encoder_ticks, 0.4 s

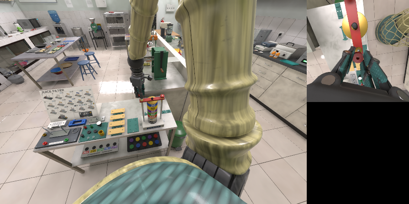R joints 158 4 -12 124 0 -34 -46, 582 -338 354, -1 0 -100, -55 83 0, 25. Torso joints 711. Base. Head -41 44. Camera 112 -54 803, 55 -47 -69, -65 -76 0
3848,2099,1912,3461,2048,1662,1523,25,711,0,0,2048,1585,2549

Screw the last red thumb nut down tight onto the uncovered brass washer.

3846,2103,1908,3471,2044,1673,1520,1,710,0,0,2048,1585,2549
